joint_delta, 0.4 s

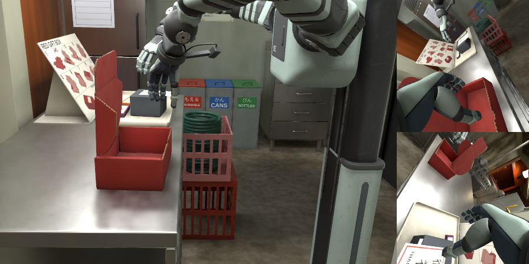R joints 111 74 75 111 55 -9 -105, 483 -293 1024, 14 -9 -99, 59 81 1, 74, tips 12 -4 104, 18 83 105, 3 82 105, -11 83 102. L joints 122 54 61 127 40 -7 -78, 417 119 1022, 1 0 -100, -44 90 0, 62, tips 13 -2 104, 18 -76 105, 3 -77 105, -10 -77 102. Torso joints 774. Base. Camera 375 1040 1244, -4 -95 -31, -100 3 2

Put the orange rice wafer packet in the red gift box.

R494509480443489578569501t500500500i500500500m500500500r500500500 Lt500500500m500500500r500500500 B500500500
